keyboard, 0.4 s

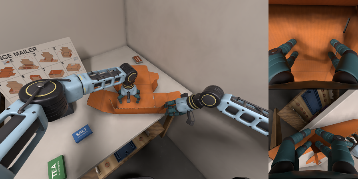R 180 522 321, -48 84 24, -88 -47 -11, 9, tips 19 -13 131, 19 12 131, -19 12 131, -19 -13 131. L -30 550 417, 0 100 10, -100 0 -2, 81, tips 19 49 131, 19 -48 131, -19 -49 131, -19 48 131. Base. Head -6 48. Camera 569, 0 74 67, 100 0 0

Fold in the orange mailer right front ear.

R> a29 f5 w19 k2 q17 j5 x1 L> z4 index 0 -2 -1
